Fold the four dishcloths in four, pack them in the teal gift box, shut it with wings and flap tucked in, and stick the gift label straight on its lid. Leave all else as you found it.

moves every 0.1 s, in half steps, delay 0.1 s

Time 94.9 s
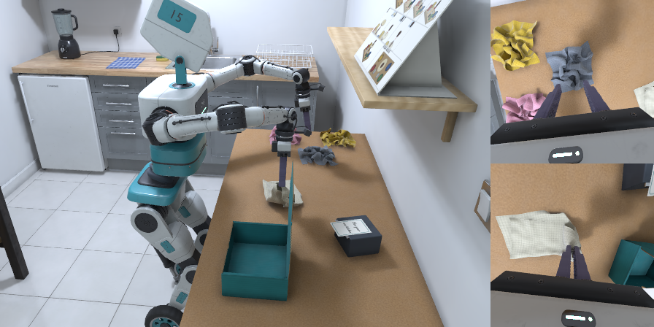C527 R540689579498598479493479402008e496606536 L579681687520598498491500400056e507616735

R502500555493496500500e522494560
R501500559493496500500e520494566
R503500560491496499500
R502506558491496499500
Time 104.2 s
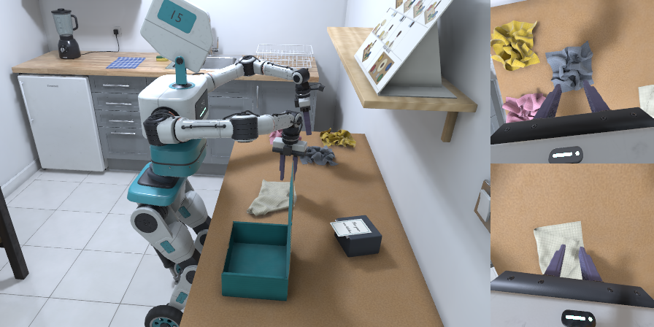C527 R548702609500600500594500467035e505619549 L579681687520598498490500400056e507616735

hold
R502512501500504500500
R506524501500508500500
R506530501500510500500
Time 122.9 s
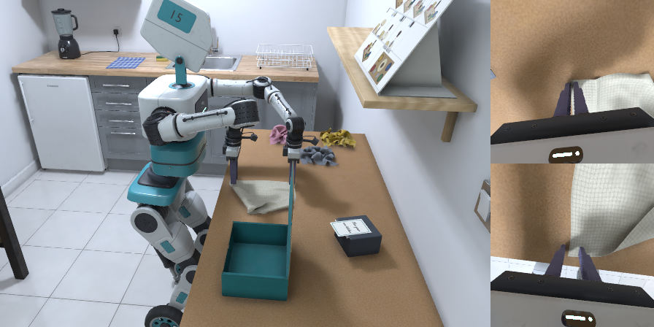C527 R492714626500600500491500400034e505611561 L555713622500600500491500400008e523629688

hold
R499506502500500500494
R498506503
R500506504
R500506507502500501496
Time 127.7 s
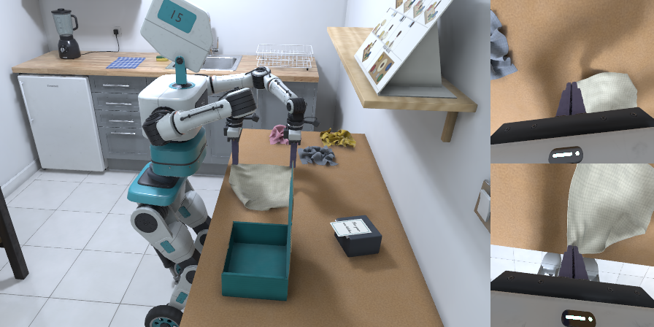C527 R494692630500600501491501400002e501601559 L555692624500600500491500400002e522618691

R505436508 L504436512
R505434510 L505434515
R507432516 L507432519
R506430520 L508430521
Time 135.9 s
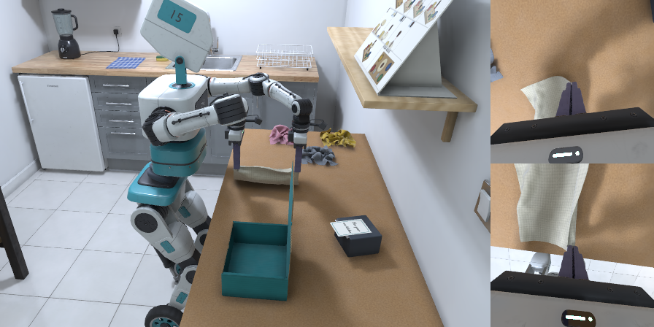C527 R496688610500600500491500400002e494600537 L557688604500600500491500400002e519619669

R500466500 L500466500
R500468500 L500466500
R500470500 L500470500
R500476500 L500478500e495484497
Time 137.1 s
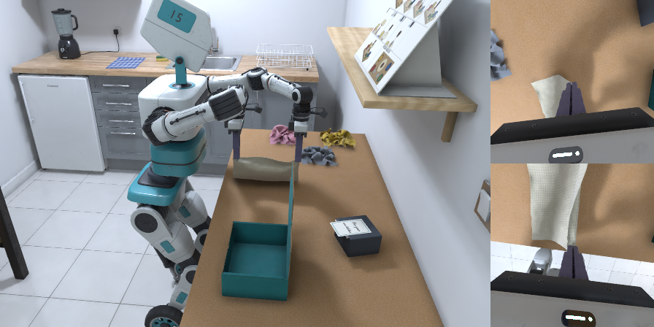C527 R496678610500600500491500400002e491595536 L556678604500600500491500400002e518613668

R488526504 L488528504
R488530504 L487530506
R488528504 L487528506
R489524507 L487522506
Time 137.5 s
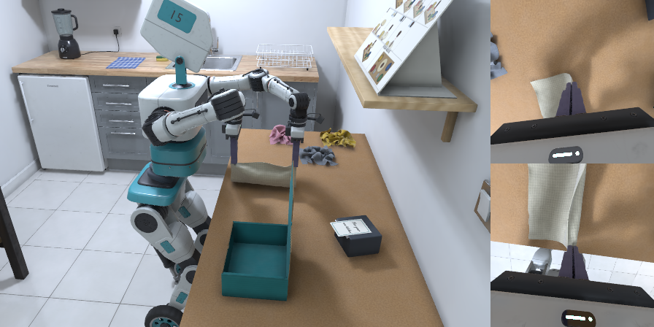C527 R493684611500600500491500400002e492596538 L554684605500600500491500400002e519616672

R490518508 L491518506
R493512512 L494514513
R497508517 L496508521
R499506528 L498506529e505494531
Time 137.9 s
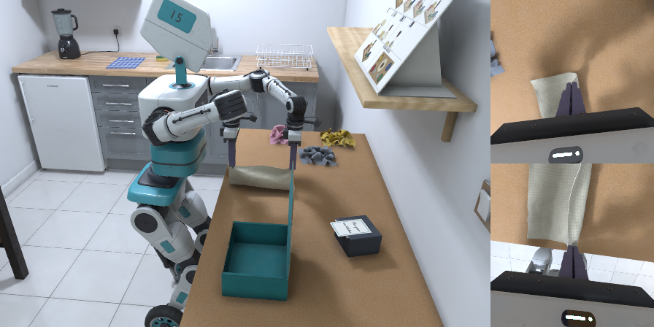C527 R491687613500600500491500400002e494598540 L552687607500600500491500400002e521617675

R500506535500498500500 L500504535e504492535
R500506538 L499504539499498502500e505496538
R502506539 L500506542
R501510540 L502510543502498501500
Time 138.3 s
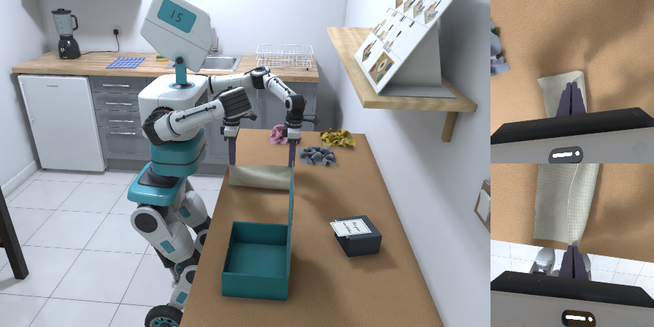C527 R491689620500600500492500400002e498598548 L552689615500600500492500400002e521616683

R502514543500498500500 L502514546
R502518546 L503520549500498500500
R503520549503498499500 L504522551500498500500
R504524547503498499500 L505524550
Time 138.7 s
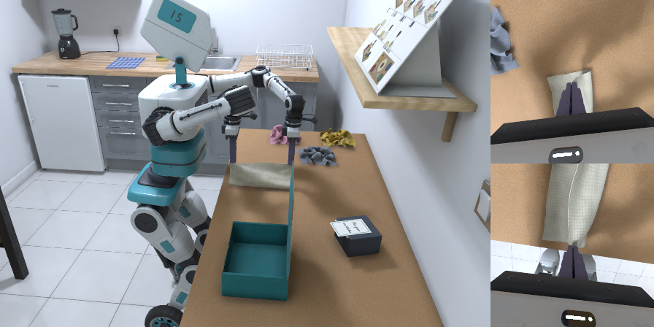C527 R492692630500600500493500400002e501600558 L553692626500600500493500400002e522617693

R503526542e508510547 L502526546500498500500
R503528537500498500500 L503528542
R504530535 L502530539500498500500
R503534533 L502534534e496508526
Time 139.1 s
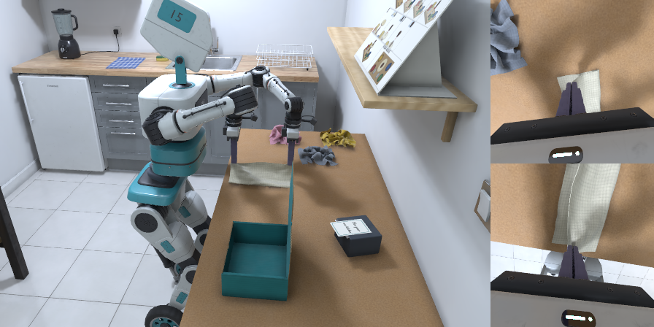C527 R492698639499600500495500400002e503603569 L553698636500600500494500400002e521620702

R503534530501498498500 L503536533500498500500
R502534527 L503532530
R503532525 L502532527
R502530520 L503530523
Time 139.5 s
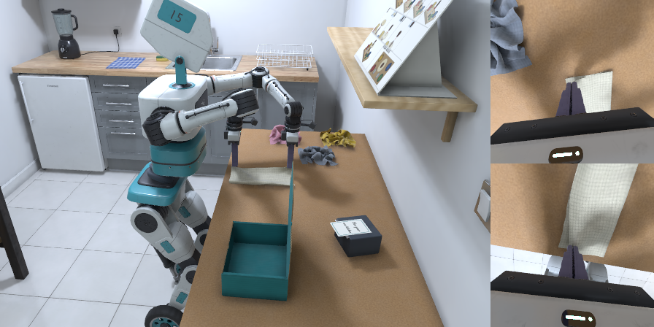C527 R493706646500600500495500400002e504608577 L554705642500600500495500400002e520623708

R503528518 L503528518
R501522514 L501524514
R501516510 L500518512
R501510506 L500510507
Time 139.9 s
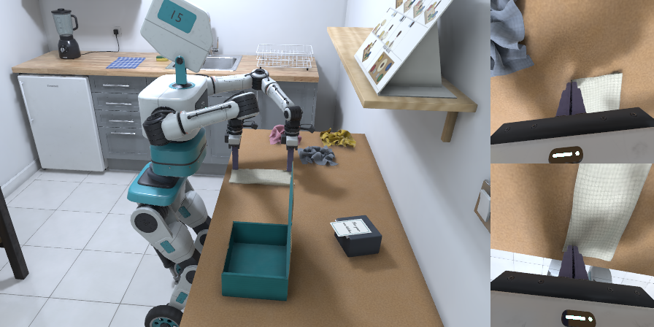C527 R493711649500600500495500400002e505612581 L554711646500600499495499400002e520626711

hold
hold
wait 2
R501502503 L501506503
R502504508499500502511 L500508504503500499511
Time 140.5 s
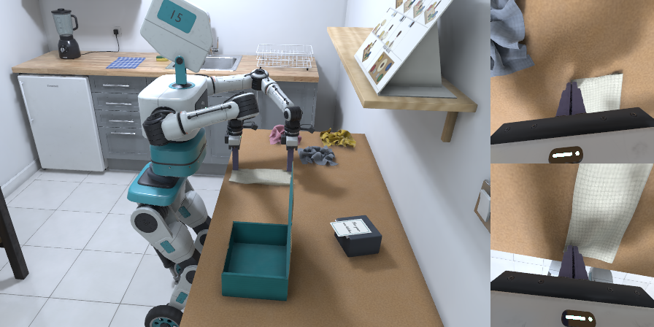C527 R493712650500600500495500400002e505613582 L554711647500600499495499400002e520626712

R502504513 L501508510
R501502514500500500524 L501508514500500500524
R502502515 L502504515
R501502514 L502500513
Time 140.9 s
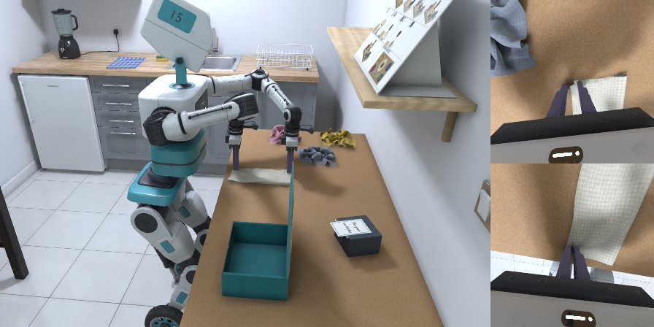C527 R494713652500600500495500400019e505614584 L554713649500600500495500400026e520627713

R500502512 L501500510
R501500510 L501500510
R501500510 L501500510
R503500511 L502500513
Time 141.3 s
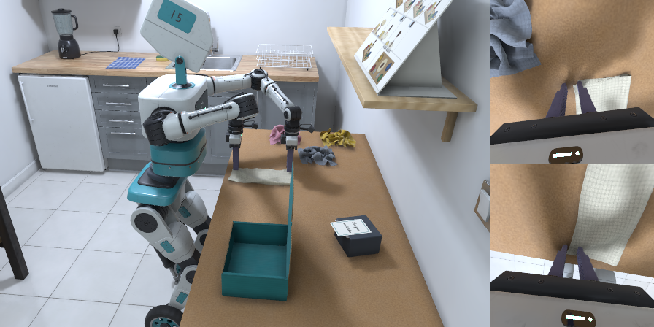C527 R494713655500600500495500400026e505615587 L554713651500600500495499400026e519627715

R502500513 L502500513
R500498512e500510507 L500498512
R501488510e503514499 L499486509
R502474508e502504492 L501472506
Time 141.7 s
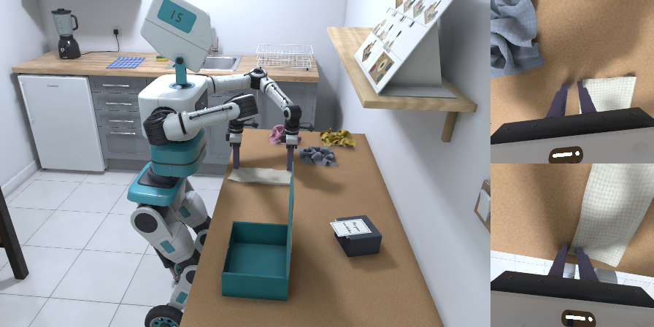C527 R494712657500600500495500400026e504616589 L555712654500600500495500400026e518627717

R502464504 L502464504
R502462501500498500500 L501462503e497474501
R502466497500496500500 L499470502502502501500e498478499
R506472487500494500500 L500478500502506501500
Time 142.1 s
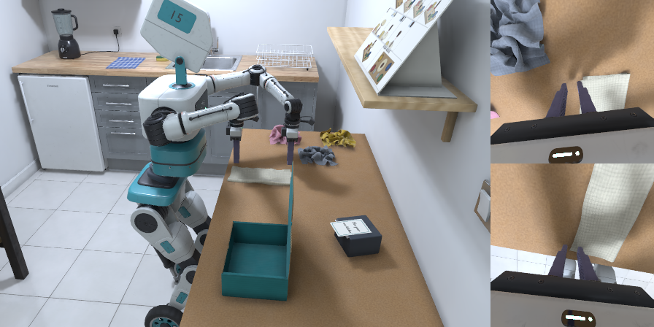C527 R494705658500600500496500400026e505615587 L555705655500600500495500400026e517623718

R512474477500490500500 L501482498500514500500
R518476467500484500500 L503484499500520500500
R522476460500478500500 L501484498500526500500
R527478453500474500500 L502486497500530500500
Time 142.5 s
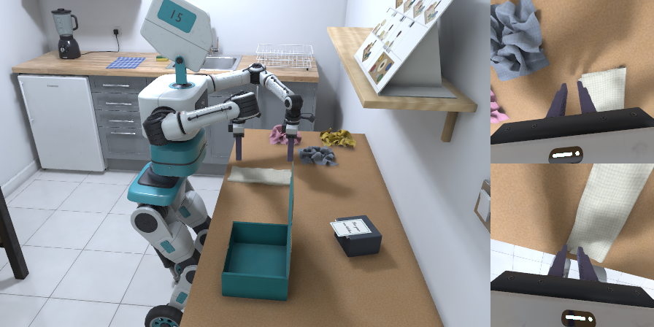C527 R497699652500600500506500400026e505612581 L555701655500600500483500401026e517621718

R531480449499472502500 L502488497500532500500
R533482445499470502500 L502490497500534500500
R536482445500468500500 L502490497500538500500
R538484446498466499503 L502490497500538500503
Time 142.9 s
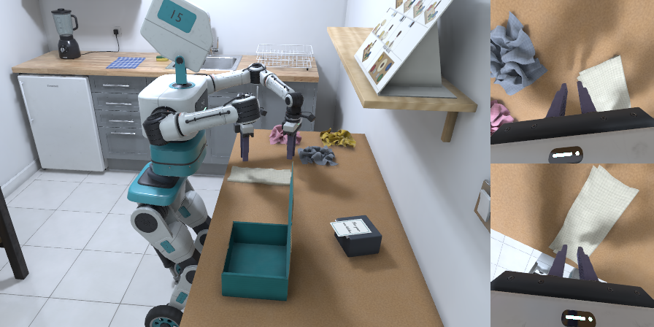C527 R504694641499600501528501404026e506611569 L555698654500600500459500409026e517621718

R539488449498466499500 L500492496500538500500e500494496
R537490455500468500500e493498458 L499496497500538500500e500494496
R537492462500470500500 L501496498500536500500
R538496469498470499500 L499498497500532500503
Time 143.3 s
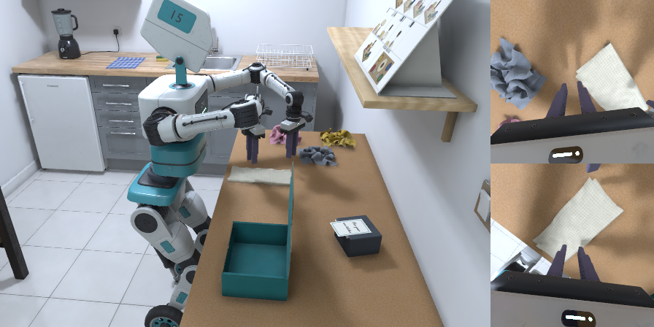C527 R513692630500600501551501414029e505611557 L556697653500600500434500425029e517620717

R539500475498470499500 L500500496500530500500
R540502480500470500500 L500502496500530500500
R544504482500470500500 L499502494500532500500
R545506483500468500500 L500502493500534500500
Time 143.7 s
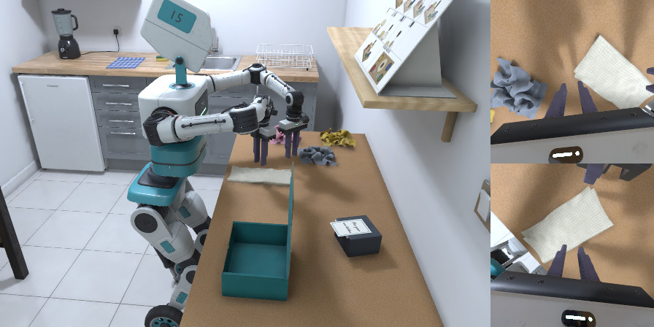C527 R522692625500600500569501428029e504613553 L556697652500600500418500442029e518621717

R548508483500466500500 L500502493500534500500
R551508482498466499500 L500502493500534500500
R552510485498466499500e504508505 L500502493500534500500e500494493
R551512486500466500500e503508507 L500502493500534500500
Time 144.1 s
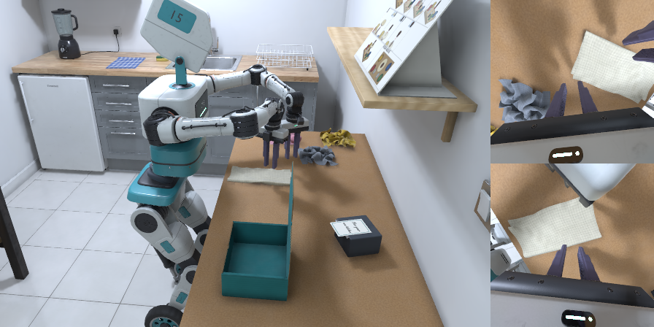C527 R532693621499600500585501447029e505617552 L555697651500600500406500466029e518622715

R551510486501466498500 L500502493500532500500
R548510487501468498500 L500504493500530500500
R544510489501470498500 L500504493500528500500
R541510490498472499500 L500502493500526500500
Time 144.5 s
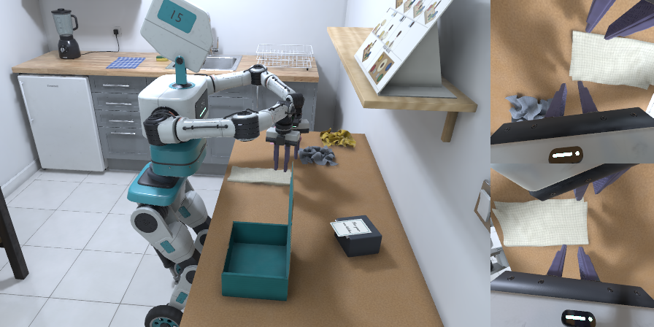C527 R543696618499600500595501470029e506620553 L555698649500600500401500489029e519621714

R537510492498476499500 L500502493500524500500
R530510493501480498500 L499504494500520500500
R524508496501484498500 L498504496500514500500
R517504496500490500500 L499502497500510500500
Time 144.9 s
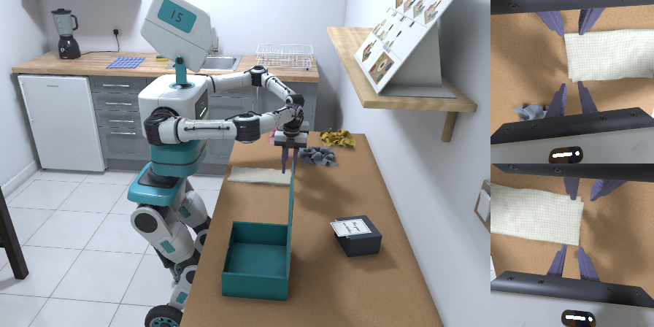C527 R551698617500600500599500487029e506623556 L555698648500600500400499506029e519622713

R508502498
hold
hold
hold
R499512502500500500504 L498510496500500500503
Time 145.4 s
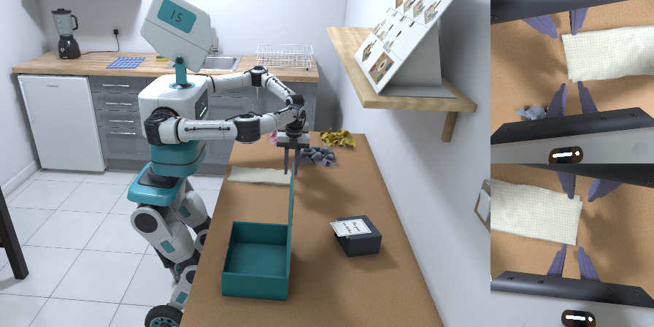C527 R552698616499600500600501490029e507624557 L555698647500600500400500509029e519623712

R499522506500498500508 L497522493500500500507
R498532508 L495532492
R498534508499500497512 L495536492498500499511
R497534505e501510503 L494536491
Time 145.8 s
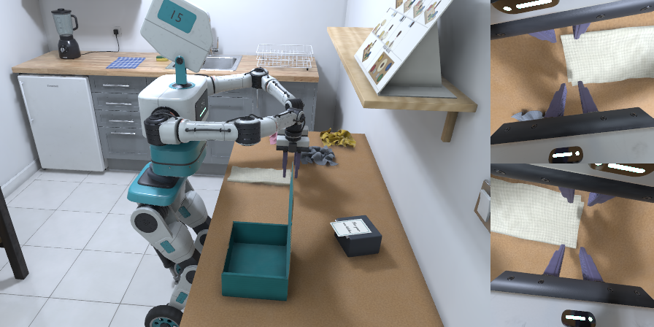C527 R552704617499600500600501491041e507626558 L554704646500600500400500509039e520625712

R498532503500500500500e501508506 L497530493
R499528502 L498526496
R499524502 L501524498
R500520500 L500522500
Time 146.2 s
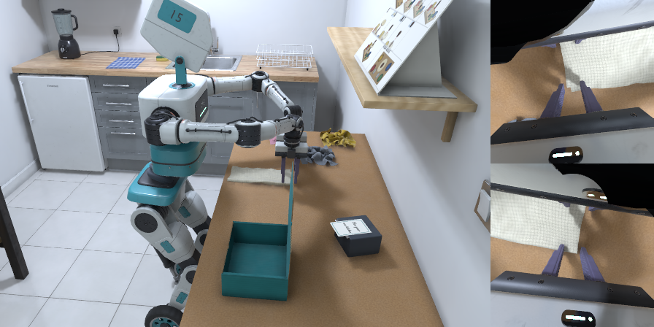C527 R551710618500600500600500491041e507629559 L554710645500600500400500509040e520628711

R500518500 L500518500
R500514500 L500514500
R500510500 L502510501
R500506500
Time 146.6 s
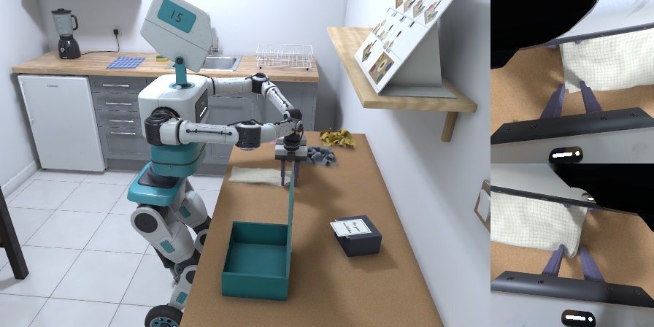C527 R551714618500600500600500491041e507631560 L554714645500600500400500509040e520630710

L500506500
R500506500500500500497 L500506500501500498497
hold
L502506501500500500500e502496497
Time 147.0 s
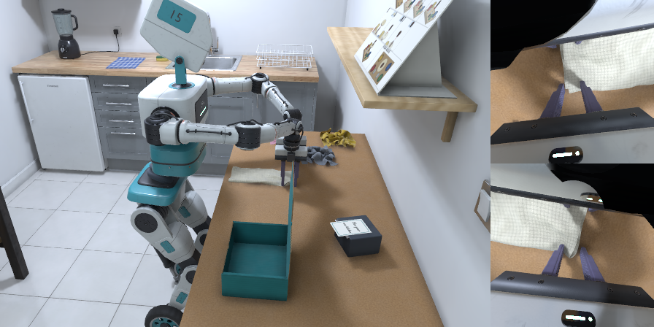C527 R551714618500600500600500491041e507631560 L554714645500600500400500510040e520630710

R501506498500500500496 L502506501500500500496
hold
hold
R503506499498500499496 L502506501500500500496
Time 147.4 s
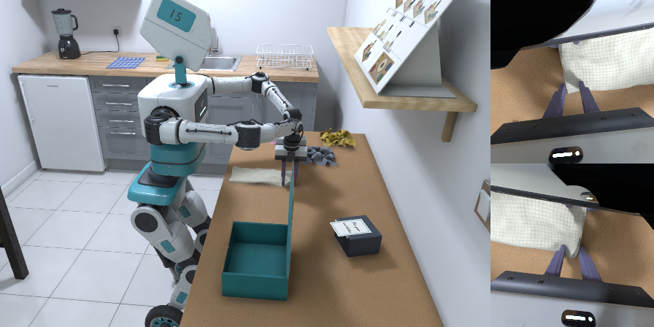C527 R551714618499600500600501491035e507631560 L554714645500600500400500510034e520630710

hold
hold
R503506499501500498496 L502506501501500498497
L502506501501500498497
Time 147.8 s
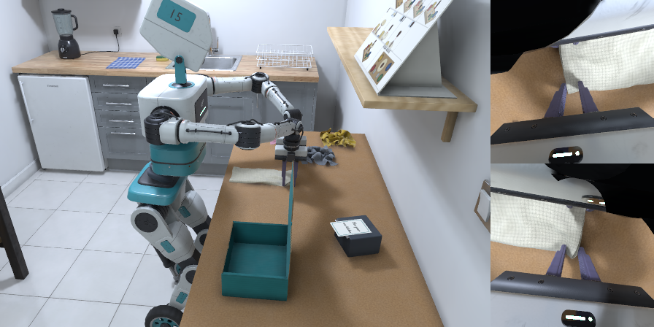C527 R551714618499600500600501491028e507631560 L553714645500600500400500510028e520630710

L504506500500500500497
hold
hold
L502506501501500498509
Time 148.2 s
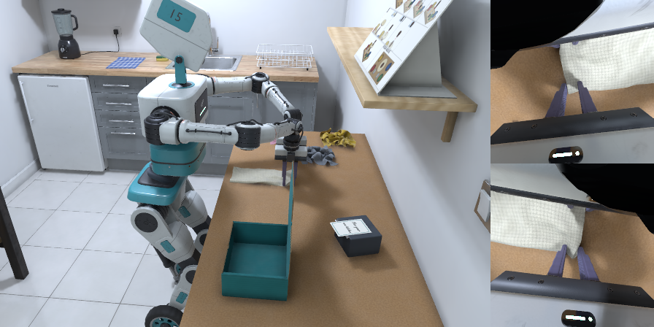C527 R551714618500600500600500491028e507631559 L554714645499600500400499510025e520630710

R503506499498502499496 L502506501501500498497
hold
R503506499500500500500
hold
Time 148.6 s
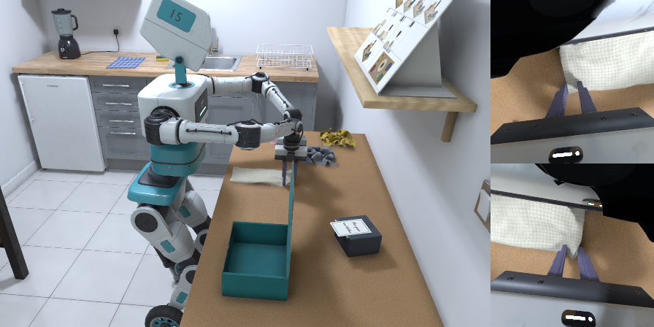C527 R551714618499600500600500490027e507631560 L554714645500600500400500510027e520630710

hold
hold
R503506499498500499497 L502506501500500500497
R503506499498500499497
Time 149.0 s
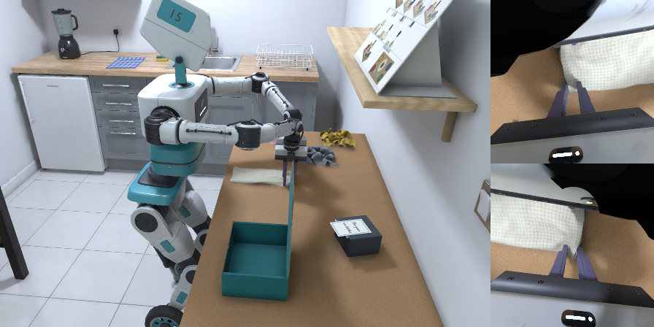C527 R551714618499600500600501491022e507631560 L554714645500600500400500510021e520630710

R503506499501500498497
hold
hold
hold
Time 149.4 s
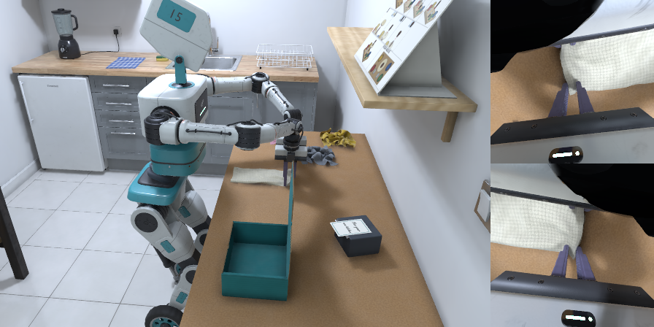C527 R551714618500600500600500491019e507631559 L554714645499600500400499510021e520630710

R502506497498500499497 L502506501498500499496
R502506497498500499496
hold
R501506498
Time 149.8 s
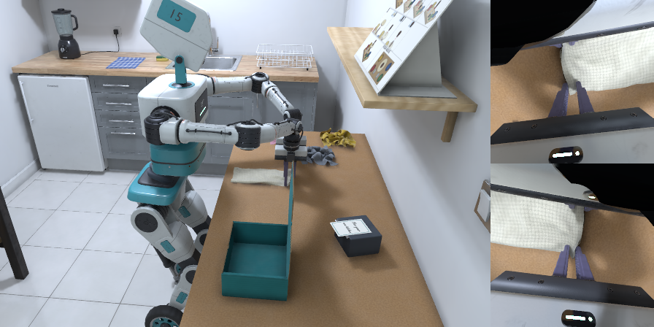C527 R551714618500600500600500491016e507631559 L554714645500600499400500510017e520630710

hold
hold
R501506498500500500497 L502506501501498498496
hold
R501506498
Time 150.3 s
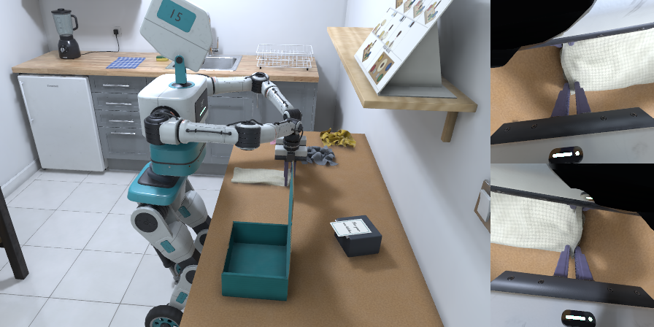C527 R551714618500600500600500491014e507631559 L554714645500600500400500509014e520630710

hold
R501506498499500502497 L504506500500500500497
R501506498499500502497 L504506500500500500497
L502506501
L502506501
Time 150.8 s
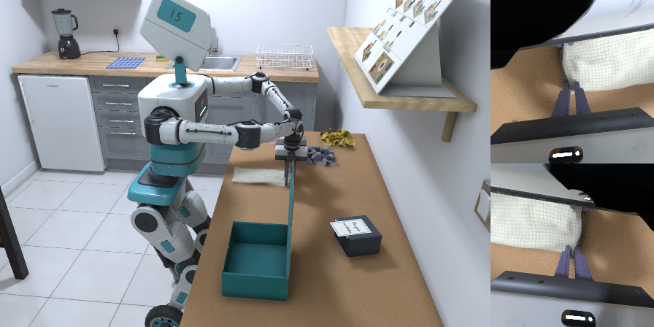C527 R551714618499600500600501491012e507631560 L554714645500600500400500509013e520630710

R500506500498500499496 L502506501500500500495
hold
hold
hold
